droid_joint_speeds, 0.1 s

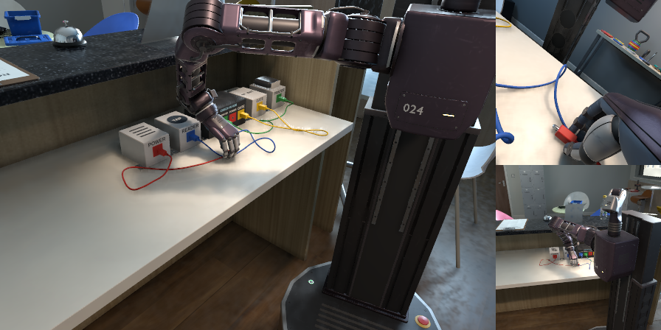R joints 106 62 125 91 45 69 -23, 40 -464 765, -15 5 -99, 16 99 3, 10, tips 13 25 105, 18 49 106, 3 47 106, -11 47 102, -24 48 92. Torso joints 600. Base. Camera 859 -68 1257, -80 -33 -51, -40 91 4

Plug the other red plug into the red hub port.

[-0.01, 0.01, 0.01, -0.02, -0.01, 0.01, 0.01, 1.00, 0.000, 0.000, 0.000, 0.000, 0.000, 0.000, -0.001, -0.013, -0.002, 0.000, -0.015, 0.000, 0.000, -0.015, 0.000, 0.000, 0.000, 0.000, 0.00]
